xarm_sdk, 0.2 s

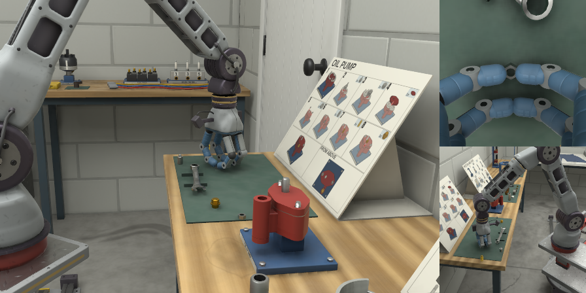R 746 -265 1, 0 0 -100, 40 92 0, 7, tips 19 -13 130, 18 10 131, -18 6 129, -18 -6 129. Camera -215 -723 343, 87 42 -26, 44 -90 2
arm.set_servo_cartesian([745.8, -264.8, 1.5, 180.0, 0.1, 156.2])
arm.set_gripper_position(50)
arm.move_thumb(18.6, -12.9, 130.4)
arm.move_index(18.4, 10.5, 130.8)
arm.move_middle(-18.4, 6.2, 129.4)
arm.move_ring(-18.4, -6.3, 129.2)

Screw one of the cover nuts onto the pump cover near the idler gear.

arm.set_servo_cartesian([745.8, -264.7, 1.2, 180.0, 0.1, 156.2])
arm.set_gripper_position(0)
arm.move_thumb(18.6, -6.8, 127.5)
arm.move_index(18.4, 0.5, 125.9)
arm.move_middle(-18.4, 0.2, 126.5)
arm.move_ring(-18.4, -0.2, 126.3)
